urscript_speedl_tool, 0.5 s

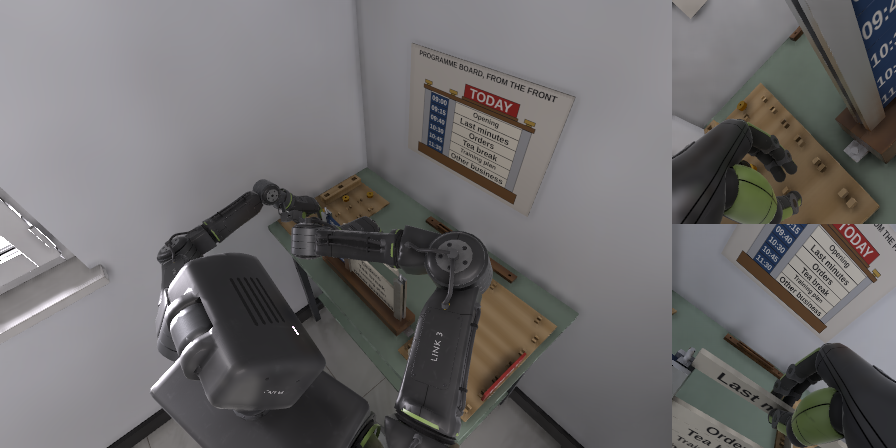R -2 694 553, 25 96 14, 77 -28 57, 2, tips 15 38 124, 24 54 125, 6 55 126, -10 43 55, -22 42 51. L -186 873 802, 0 100 0, -91 0 -42, 16, tips 15 -31 124, 23 -62 126, 6 -62 126, -10 -40 66, -21 -39 59. Base. Camera 939, -9 73 67, 99 12 0

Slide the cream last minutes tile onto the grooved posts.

speedl(in_tool([0.005, -0.006, 0.009, 0.00, 0.01, -0.02]), a=5) # right
rq_move(255) # right
set_thumb([0.000, 0.000, 0.000]) # right
set_index([0.000, 0.000, 0.000]) # right
set_middle([0.000, 0.000, 0.000]) # right
set_ring([0.000, 0.000, 0.000]) # right
set_little([0.000, 0.000, 0.000]) # right
speedl(in_tool([0.000, 0.000, 0.000, 0.00, 0.00, 0.00]), a=5) # left
rq_move(210) # left
set_thumb([0.000, 0.000, 0.000]) # left
set_index([0.000, 0.000, 0.000]) # left
set_middle([0.000, 0.000, 0.000]) # left
set_ring([0.000, 0.000, 0.000]) # left
set_little([0.000, 0.000, 0.000]) # left
set_base([0.000, 0.000, 0.000])
